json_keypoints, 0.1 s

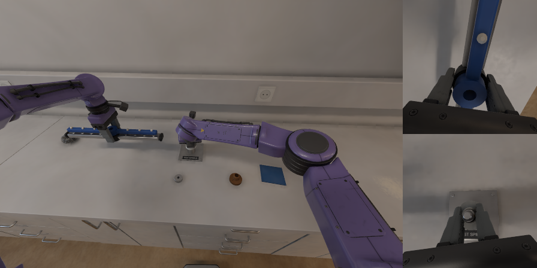R 623 58 76, 53 5 -85, 10 -99 0, 24. L 582 380 157, 0 0 -100, -100 5 0, 54. Base. Camera 135 1 572, 74 1 -67, 1 -100 0
{"right": {"points": [559.6, 51.8, 177.8, 620.6, 79.8, 75.9, 625.2, 36.4, 76.0]}, "left": {"points": [582.8, 380.2, 276.9, 545.6, 382.2, 157.1, 619.1, 378.5, 156.7]}, "base": [0.0, 0.0, 0.000]}

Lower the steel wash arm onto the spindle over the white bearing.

{"right": {"points": [558.7, 51.8, 172.3, 620.9, 68.2, 70.5, 623.0, 48.3, 70.6]}, "left": {"points": [582.2, 379.9, 278.5, 550.1, 381.7, 158.6, 613.3, 378.5, 158.4]}}
